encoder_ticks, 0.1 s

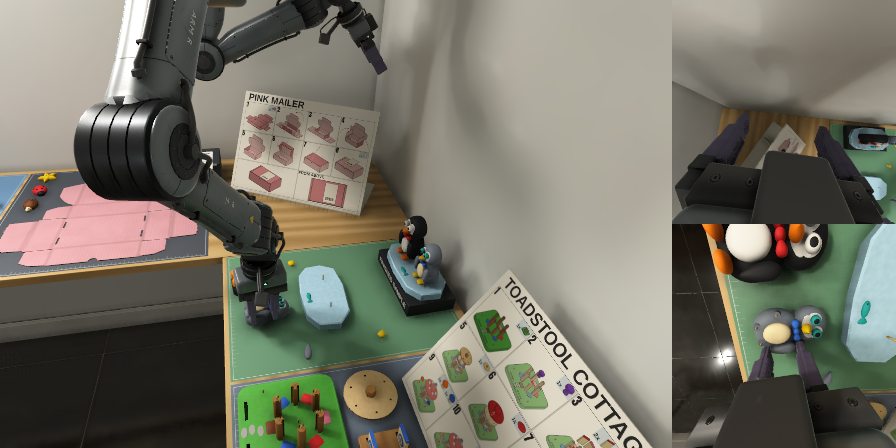R joints -18 53 -58 100 -11 -44 -24, 82 -286 822, 0 0 -100, 98 22 0, 34. L joints -18 0 0 139 4 -87 -4, 410 251 1179, 56 0 -83, 0 -100 0, 94. Torso joints 682. Base. Camera 107 -920 1514, 15 79 -59, 99 -15 5
1838,2649,1391,3185,1924,1543,1776,34,1848,2044,2049,3625,2092,1059,2001,94,682,0,0,2048

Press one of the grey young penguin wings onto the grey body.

1839,2646,1391,3184,1920,1536,1778,49,1849,2044,2050,3626,2092,1057,2000,94,682,0,0,2048
